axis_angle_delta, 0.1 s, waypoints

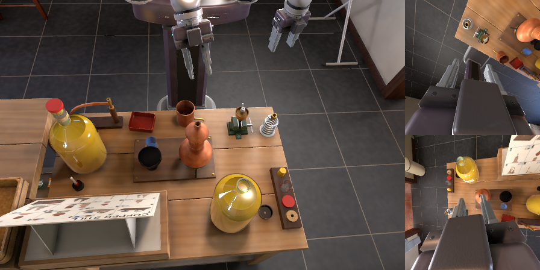R 509 -12 1246, 50 19 -85, 16 -98 -13, 37. L 334 276 1178, -1 -1 -100, 31 -95 0, 61. Base. Camera 1039 -84 1813, -50 9 -86, 9 99 6

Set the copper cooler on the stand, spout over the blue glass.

right position: -3.1 -0.7 -5.0; rotation: 0.36 0.47 -0.81 12.8; gripper: 4.9
left position: 0.0 0.0 -0.1; rotation: 0.27 -0.85 -0.46 0.7
base: 0.0 0.0 0.0
